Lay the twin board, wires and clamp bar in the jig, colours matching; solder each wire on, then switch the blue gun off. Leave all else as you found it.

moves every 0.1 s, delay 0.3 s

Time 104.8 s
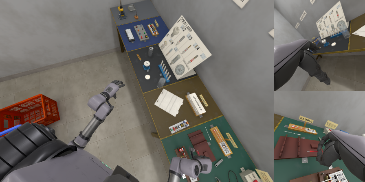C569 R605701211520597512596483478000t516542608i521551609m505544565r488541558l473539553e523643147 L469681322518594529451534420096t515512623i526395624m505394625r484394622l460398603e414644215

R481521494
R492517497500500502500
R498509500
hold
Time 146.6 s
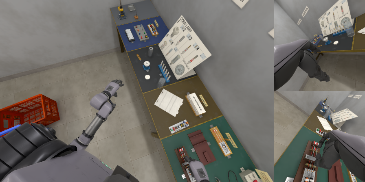C568 R585701203505600508485493599010t515529609i522564610m505544574r489540566l473538559e565608114 L469683326515595528460532414085t515504624i525405627m505402625r485402622l462404606e418646218

R485496512497500506500 L502511521495469501500t500494501i500502500m500502500
R491498506 L500511522496469502500t500499500i500500499
L500512523496469502500i500501500
L501512523497470502500
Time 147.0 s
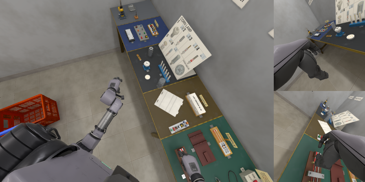C568 R574698211502600506486494599010t515529609i522564610m505544574r489540566l473538559e550619116 L468688335506597522498523403074t515498624i525408626m505409625r485409622l463409608e434650225

L501512523498474502500
L500510519499482502500
L499508514499488502500
L499504507
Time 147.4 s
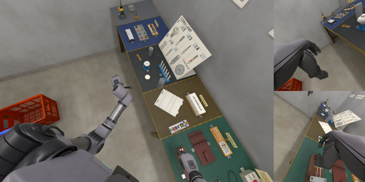C568 R572697213500600505486495599010t515529609i522564610m505544574r489540566l473538559e547621118 L468693344495598517540517410072t515496625i524410625m505410625r485410622l463409609e447652239

hold
L500501500500500500500
hold
hold
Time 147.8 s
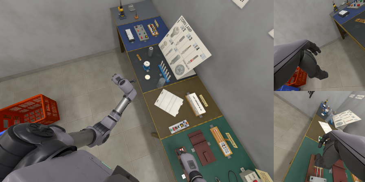C568 R572697213500600505486495599010t515529609i522564610m505544574r489540566l473538559e548621118 L468696350490598514556517419072t515496624i524410625m505410625r485410622l463409609e452651248

hold
B499498500
B498494499
B496489499
